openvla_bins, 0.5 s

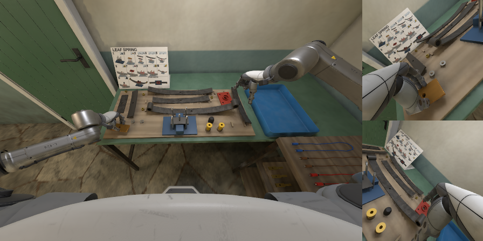R 298 -131 593, 0 57 82, -34 -77 54, 66, tips 9 -7 134, 16 104 136, 7 47 80, -10 43 72. L -373 35 735, 0 59 80, -14 80 -59, 32, tips 15 -29 133, 26 -76 135, 7 -79 135, -11 -45 63. Base. Head 0 55. Camera 687, 0 -57 -82

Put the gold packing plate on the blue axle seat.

128 128 128 128 128 128 164 128 128 128 128 128 128 128 128 128 128 128 128 200 102 101 128 124 121 42 127 128 128 128 128 128 128 128 128 128 128 127 128 128 128 128 128
